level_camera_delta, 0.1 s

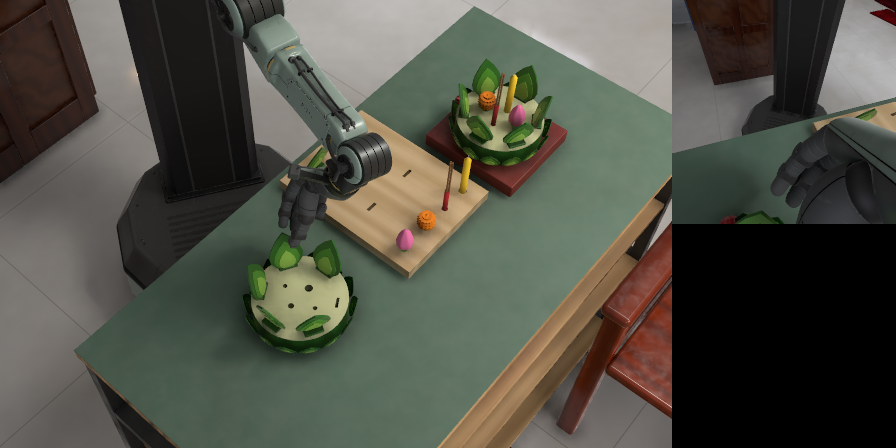R -88 1362 960, -36 85 -38, -19 33 92, 36, tips 19 29 149, 30 84 150, 8 84 150, -14 48 79. Base. Camera 1480, -1 81 58, 100 1 0

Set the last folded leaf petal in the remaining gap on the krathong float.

R512493514491509498501t500500500i500500500m500500500r500500500
